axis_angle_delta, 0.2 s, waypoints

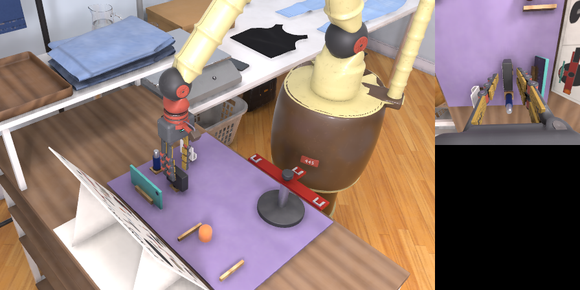R 525 -323 906, -1 1 -100, 93 -38 -1, 46. Camera 1341 134 1741, -72 -30 -62, -42 91 5

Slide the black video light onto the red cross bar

position: 0.1 -0.1 -2.2; rotation: 0.06 -0.64 -0.77 0.1
